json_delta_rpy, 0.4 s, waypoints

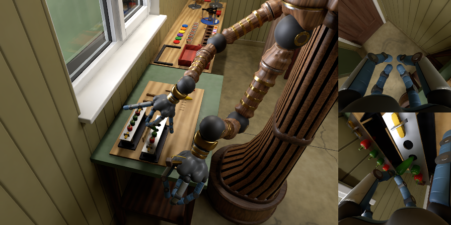R 594 464 149, 55 30 -78, -48 88 0, 3, tips 0 -11 179, 143 0 160, 0 12 179, -143 0 160. L 314 816 211, 22 53 -82, 96 4 29, 25, tips 0 22 179, 22 0 179, 0 -22 179, -22 0 179. Camera 186 1207 981, 28 -69 -67, -92 -39 2

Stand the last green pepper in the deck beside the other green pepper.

{"right": {"position": {"x": -21.1, "y": -14.3, "z": -10.0}, "rotation": {"roll": 0.1, "pitch": -0.1, "yaw": 0.0}, "grip": 0.00, "thumb": {"thumb_x": 0.0, "thumb_y": 1.6, "thumb_z": -0.8}, "index": {"index_x": -0.5, "index_y": 0.0, "index_z": 0.7}, "middle": {"middle_x": 0.0, "middle_y": -2.5, "middle_z": -1.4}, "ring": {"ring_x": 0.0, "ring_y": 0.0, "ring_z": 0.1}}, "left": {"position": {"x": 0.0, "y": -0.5, "z": 0.2}, "thumb": {"thumb_x": 0.0, "thumb_y": 0.5, "thumb_z": 0.7}, "index": {"index_x": 0.2, "index_y": -0.3, "index_z": 0.9}, "middle": {"middle_x": 0.0, "middle_y": -0.1, "middle_z": 0.1}, "ring": {"ring_x": 0.0, "ring_y": 0.1, "ring_z": 0.1}}}
